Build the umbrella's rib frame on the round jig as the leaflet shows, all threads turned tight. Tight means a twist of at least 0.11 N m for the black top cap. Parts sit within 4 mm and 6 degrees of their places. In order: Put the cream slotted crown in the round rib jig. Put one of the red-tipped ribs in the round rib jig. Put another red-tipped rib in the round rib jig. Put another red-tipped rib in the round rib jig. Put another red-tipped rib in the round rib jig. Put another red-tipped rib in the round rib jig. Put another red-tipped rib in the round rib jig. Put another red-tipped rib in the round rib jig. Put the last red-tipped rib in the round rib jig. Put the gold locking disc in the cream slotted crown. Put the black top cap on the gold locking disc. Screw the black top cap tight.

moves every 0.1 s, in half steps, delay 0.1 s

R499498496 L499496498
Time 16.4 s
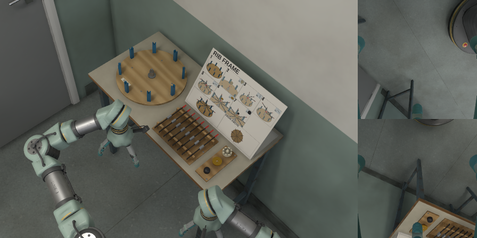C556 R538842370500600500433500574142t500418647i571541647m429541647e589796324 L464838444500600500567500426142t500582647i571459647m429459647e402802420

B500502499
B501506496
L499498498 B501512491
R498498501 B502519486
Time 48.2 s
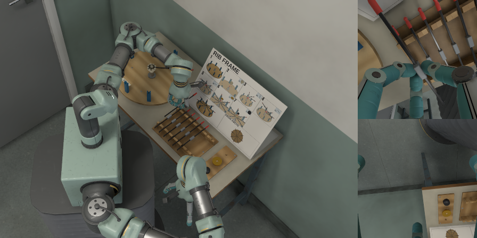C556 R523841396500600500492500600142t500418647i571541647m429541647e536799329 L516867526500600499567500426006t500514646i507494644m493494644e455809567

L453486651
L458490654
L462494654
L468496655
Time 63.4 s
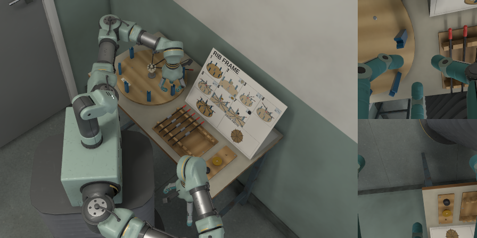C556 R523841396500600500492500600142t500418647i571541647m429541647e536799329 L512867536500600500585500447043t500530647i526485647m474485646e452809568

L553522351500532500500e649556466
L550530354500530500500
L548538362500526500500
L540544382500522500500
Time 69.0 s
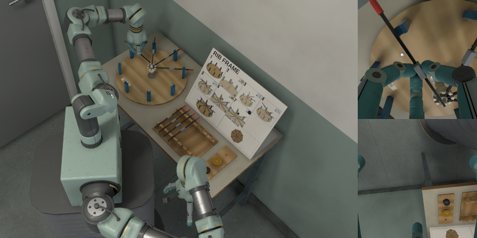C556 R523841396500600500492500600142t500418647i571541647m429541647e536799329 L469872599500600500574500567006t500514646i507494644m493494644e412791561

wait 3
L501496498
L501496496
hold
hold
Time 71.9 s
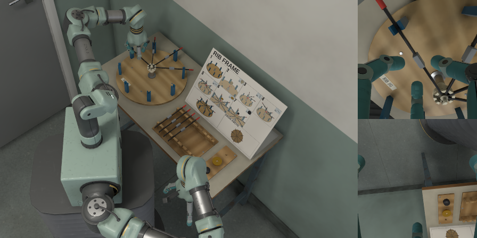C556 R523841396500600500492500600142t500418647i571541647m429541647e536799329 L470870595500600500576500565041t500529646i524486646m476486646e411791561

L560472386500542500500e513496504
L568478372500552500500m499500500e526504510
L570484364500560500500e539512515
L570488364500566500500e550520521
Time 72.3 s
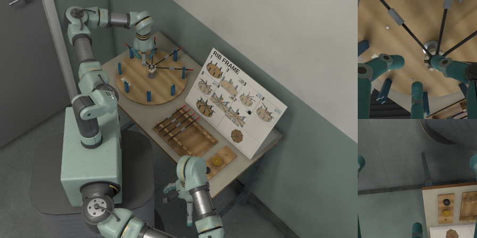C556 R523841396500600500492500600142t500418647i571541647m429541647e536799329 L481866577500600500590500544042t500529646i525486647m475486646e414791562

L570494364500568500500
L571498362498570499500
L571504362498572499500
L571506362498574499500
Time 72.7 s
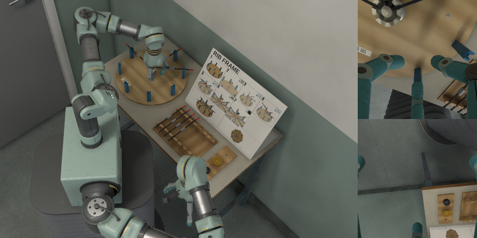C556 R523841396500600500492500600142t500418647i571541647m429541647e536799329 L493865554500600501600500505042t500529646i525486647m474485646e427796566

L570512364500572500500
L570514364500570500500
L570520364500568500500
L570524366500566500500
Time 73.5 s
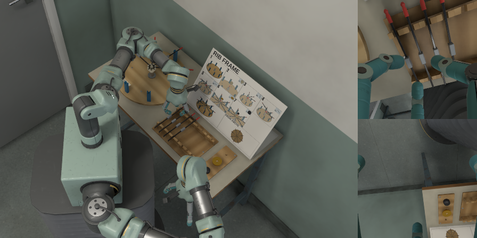C556 R523841396500600500492500600142t500418647i571541647m429541647e536799329 L517874509500600500575500434042t500529646i525486647m474485646e474822561

L526540447
L513534470501510498500
L504522487
hold
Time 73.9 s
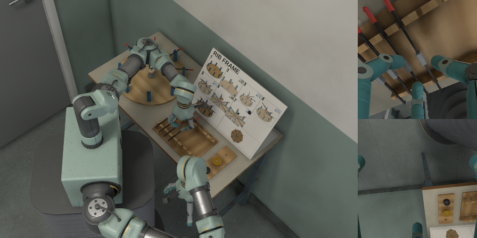C556 R523841396500600500492500600142t500418647i571541647m429541647e536799329 L522881501500600500567500426042t500529646i525486647m474485646e481827557

hold
hold
hold
L498514499t500492500i493504500m507504500
L498528501t500489500i490506500m510506500
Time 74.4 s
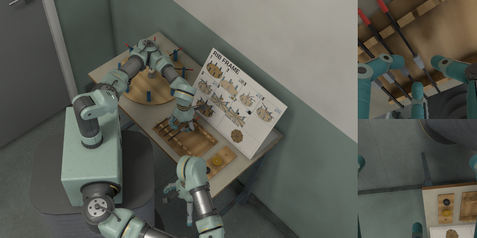C556 R523841396500600500492500600142t500418647i571541647m429541647e536799329 L522882500500600500567500425042t500529646i525486647m475486646e481828557

L498534501t500488500i489506500m510506500
L500526500t500494500i495503500m505503500
L501514498t500496499i494503498m505503498
Lt500497500i497502500m503501500
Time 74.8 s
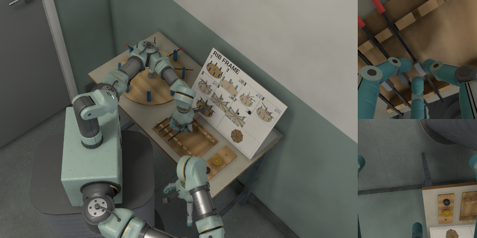C556 R523841396500600500492500600142t500418647i571541647m429541647e536799329 L522887501500600500567500425018t500517646i515492647m484491647e480830557

Lt500499499i497501499m502501499
L496498499t500496498i495503497m505503497
Lt500493496i491506494m509505495
Lm508505496
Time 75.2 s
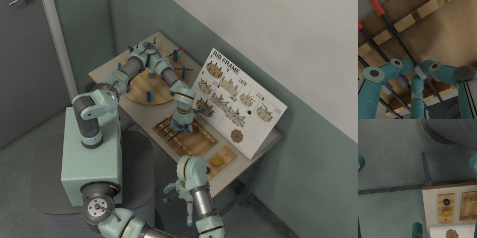C556 R523841396500600500492500600142t500418647i571541647m429541647e536799329 L522888501500600500567500425011t500515646i511493645m488493645e480830557

Lt500493497i495505497m505504498
L499494498m502504499
L499478498t500492497i498505499m501504499
L498460501
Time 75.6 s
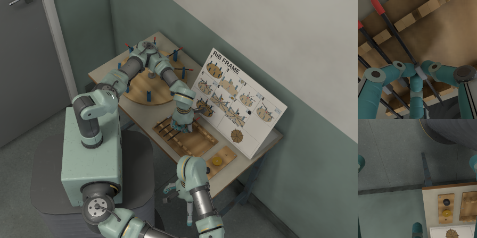C556 R523841396500600500492500600142t500418647i571541647m429541647e536799329 L522888501500600500567500425007t500515645i508494644m492494644e480830557

L494444515500508500500
L488436536500520500500i498506497m501505498
L478434571500546500500
L467434601500572500500
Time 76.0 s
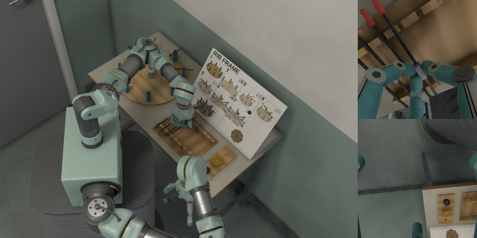C556 R523841396500600500492500600142t500418647i571541647m429541647e536799329 L521879504500600500561500421007t500515646i508494644m492494644e476823560

L459442621500592500500t500492496i499506499m500505499
L457450627500600500500t500493497i495504498m504504498
L459462630502606501500
L459470630502608501500
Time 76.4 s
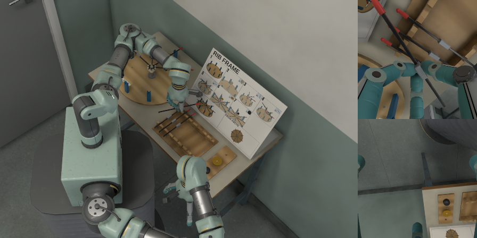C556 R523841396500600500492500600142t500418647i571541647m429541647e536799329 L515870524501600500514499401006t500515646i507494644m492494644e456810567

L458478632502608501500
L457486635502608501500
L456496633502598501500
L460508618502582501500e440482497
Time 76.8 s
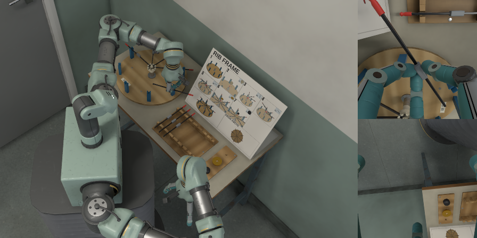C556 R523841396500600500492500600142t500418647i571541647m429541647e536799329 L508867547500600500454500411006t500515646i506494644m492494644e439803568

L470518591500560500500e461492497
L482524557500536500500e482502499
L489522532502518501500i497505497
hold
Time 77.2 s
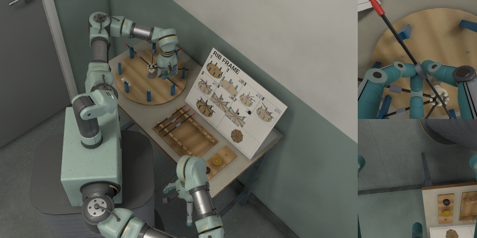C556 R523841396500600500492500600142t500418647i571541647m429541647e536799329 L503870562500600499427500432006t500515646i506494644m492494644e433802567

hold
hold
hold
L499508498
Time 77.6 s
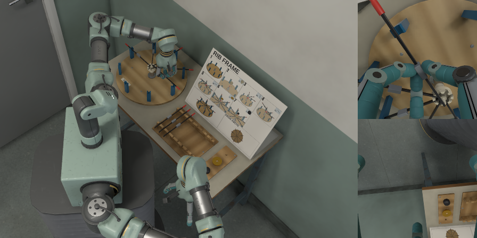C556 R523841396500600500492500600142t500418647i571541647m429541647e536799329 L503872563500600500426500433006t500515646i507494644m492494644e433802567

L501520496500502500500
L501528496
L501528496
L499518498
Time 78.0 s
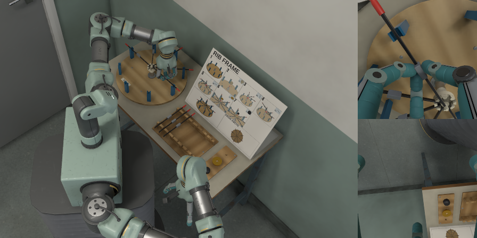C556 R523841396500600500492500600142t500418647i571541647m429541647e536799329 L503876563500600500425500433006t500515646i507494644m492494644e434803567

hold
hold
hold
Lt500495497i498503498m502503498
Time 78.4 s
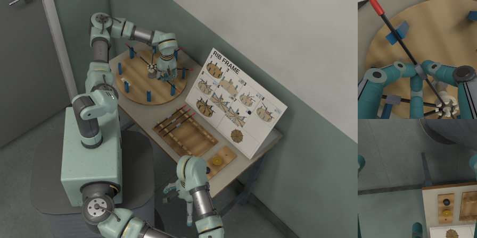C556 R523841396500600500492500600142t500418647i571541647m429541647e536799329 L503877563500600500425500433006t500515646i507494644m492494644e435803567

L498496499t500503499i507498501m494498501
Lt500512500i516493502m485493502
Lt500514501i518492503m483492503
Lt500511501i514493502m487493502
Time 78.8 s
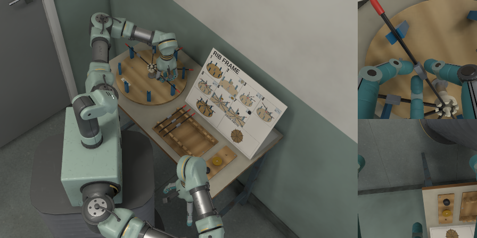C556 R523841396500600500492500600142t500418647i571541647m429541647e536799329 L503877563500600500425500433030t500525646i519489646m481489646e434803567

L499492498i507496501
L499478498
L499462496
L501452482501492498500
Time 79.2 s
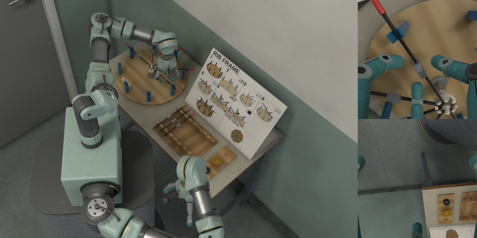C556 R523841396500600500492500600142t500418647i571541647m429541647e536799329 L503874563500600500425500433043t500530646i526485647m474485647e434802567

L507450460500478500500
L515458425500452500500
L524470395500428500500
L528484375500408500500
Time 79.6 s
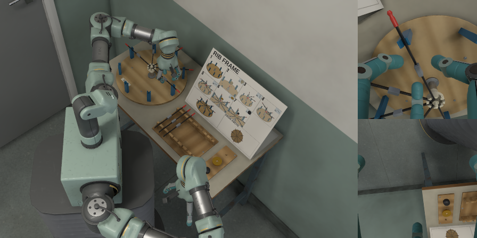C556 R523841396500600500492500600142t500418647i571541647m429541647e536799329 L506867553500600500442500418043t500530646i526485647m474485647e437803568

L530498367500396500500
L529508371498392499500
L528518375498392499500
L526526379498392499500
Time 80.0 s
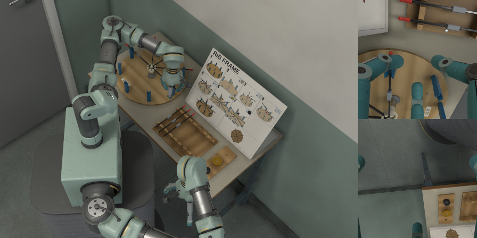C556 R523841396500600500492500600142t500418647i571541647m429541647e536799329 L511869532500600500499500400043t500530646i526485647m474485647e451808568

L528536375500392500500
L525544382500400500500
L523548398500418500500
L515546425501442498500e567546476
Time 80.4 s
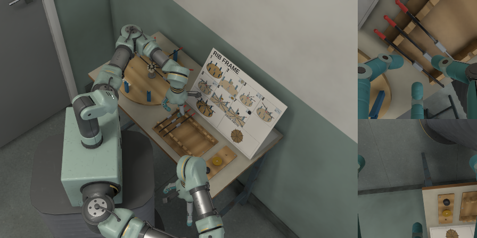C556 R523841396500600500492500600142t500418647i571541647m429541647e536799329 L516876512500600500554500416043t500530646i526485647m474485647e469818564

L507540454501466498500
L501528475501482498500
L499514489
L499504496498498499500
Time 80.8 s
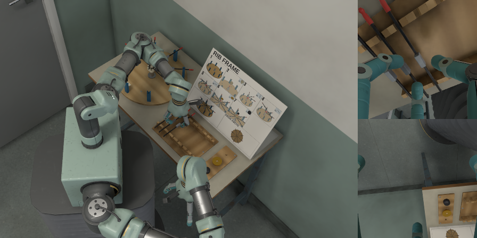C556 R523841396500600500492500600142t500418647i571541647m429541647e536799329 L517882506500600501567500426043t500530646i526485647m474485647e474822561

hold
hold
hold
hold
L498514499t500496500i497502500m503502500
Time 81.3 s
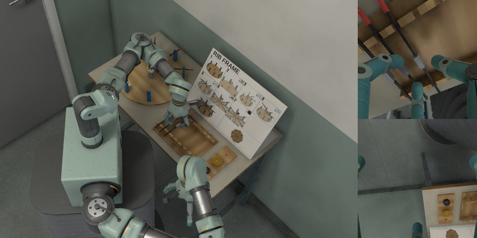C556 R523841396500600500492500600142t500418647i571541647m429541647e536799329 L517882506500600500567500426043t500530646i526485647m474485647e474822561

L498528499t500488500i490506500m510506500
L498534499i490506500m510506500
L498526499t500488500i489506500m511506500
L498514499t500498499i497502498m503502498
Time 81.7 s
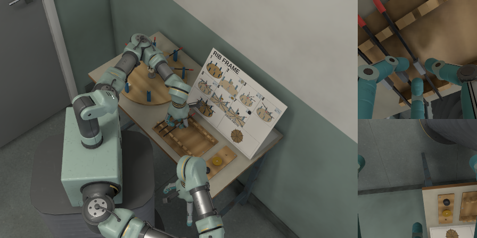C556 R523841396500600500492500600142t500418647i571541647m429541647e536799329 L517887506500600500567500426020t500517647i516491647m484491647e473825561

Lt500494498i492504497m507504497
L499500498t500499500i499501500m501501500
Lt500496499i495503499m505503499
Lt500493497i493505496m508505496
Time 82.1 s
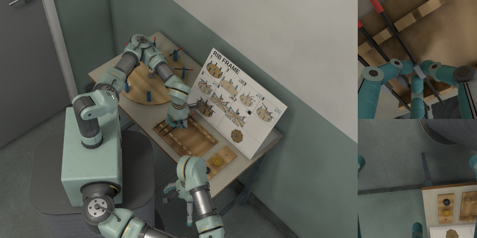C556 R523841396500600500492500600142t500418647i571541647m429541647e536799329 L517888506500600500567500426013t500515646i512492646m488492646e473825561

Lt500492496i491506495m509506495
L498498499i494505496
L498494499t500491496i497505498m503505498
L498476499m502505498
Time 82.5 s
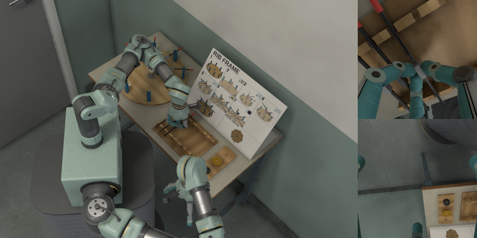C556 R523841396500600500492500600142t500418647i571541647m429541647e536799329 L517888506500600500567500426006t500514646i508494644m493494644e473825561

L496454501500498500500i498505498
L488428513500486500500
L475414530500470500500i498506498m502506498
L453414561500442500500
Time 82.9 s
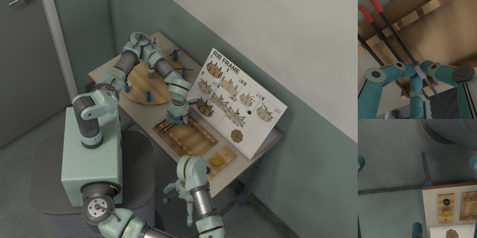C556 R523841396500600500492500600142t500418647i571541647m429541647e536799329 L516878508500600500572500430006t500514646i508494644m492494644e471820563

L431424588500418500500
L414442611500398500500i499506498m501507498
L407456621500386500500
L405470622501380502500t500492497i495504497m505504497
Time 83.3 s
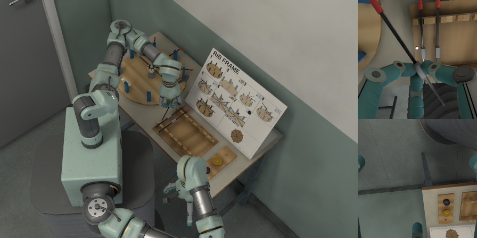C556 R523841396500600500492500600142t500418647i571541647m429541647e536799329 L503868525501600499597499478006t500514646i508494644m492494644e447807568

L406478623501376502500e344414484
L407486621502374501500e354432473
L406492623500372500500
L406496625500374500500
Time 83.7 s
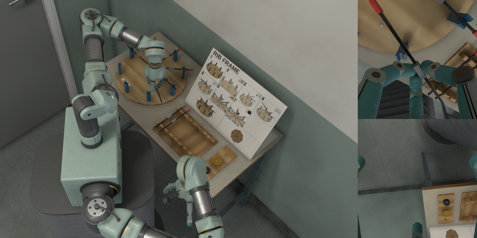C556 R523841396500600500492500600142t500418647i571541647m429541647e536799329 L487865546500600500587500549006t500514646i507493644m493493644e420794564

L403500626500376500500
L404506624502386501500
L408510619502396501500e432496468
L418516603502416501500
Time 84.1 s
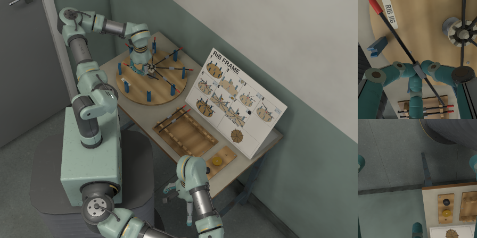C556 R523841396500600500492500600142t500418647i571541647m429541647e536799329 L471867568500600499535500594006t500514646i507493644m493493644e404789557

L434520585502434501500
L454522560502460501500
L471522535
L485514516
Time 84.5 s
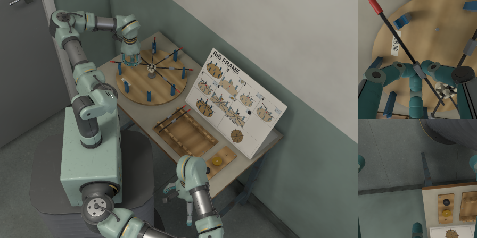C556 R523841396500600500492500600142t500418647i571541647m429541647e536799329 L462871580500600500506500600006t500514646i507493644m493493644e400791555

hold
hold
hold
L499510498
L501520498
